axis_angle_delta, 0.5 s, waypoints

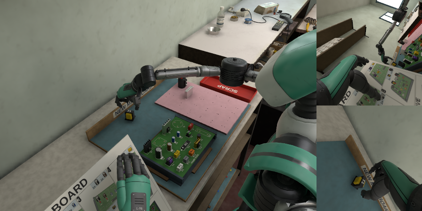R 721 30 90, 12 -21 -97, 92 39 3, 38, tips 15 10 124, 15 83 125, 6 44 74, -10 40 66, -22 39 60. L 396 363 220, 74 -33 -59, -27 65 -71, 96, tips 15 12 123, 21 -106 124, 4 -106 125, -13 -107 122, -28 -104 102. Base. Camera 106 604 765, 48 -61 -63, -80 -60 -3

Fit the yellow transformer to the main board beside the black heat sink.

right position: 0.1 0.0 -1.3; rotation: -0.25 -0.20 -0.95 2.5; gripper: 3.8; thumb: 0.0 0.1 0.0; index: 0.0 -0.2 0.0; middle: 0.0 0.0 0.0; ring: 0.0 0.0 -0.1; little: 0.0 0.1 0.0
left position: 0.0 0.0 0.0
base: 0.0 0.0 0.0
